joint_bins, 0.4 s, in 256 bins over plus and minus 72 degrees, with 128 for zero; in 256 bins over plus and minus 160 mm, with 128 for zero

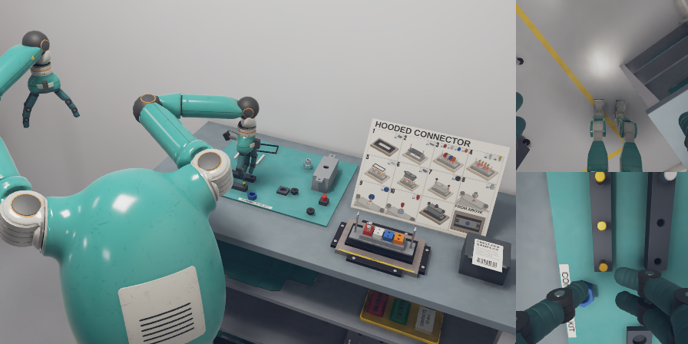R joints 123 8 104 131 79 87 118, 288 -447 86, 0 1 -100, 64 -77 0, 22, tips 0 -20 146, 12 19 146, -12 19 147. L joints 128 45 -73 64 -72 108 -39, 552 98 275, 0 0 -100, 0 -100 0, 126, tips 0 75 145, 12 -74 147, -12 -74 147. Torso joints 436. Base. Camera -999 208 1031, 73 -40 -55, -46 -89 4

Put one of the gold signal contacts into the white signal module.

127 128 129 128 129 128 128 44 128 128 128 128 128 128 128 128 128 128 128 128 128 128 128 128 255 128 128 128 128 128 128 128 128 128 128 128 128 128
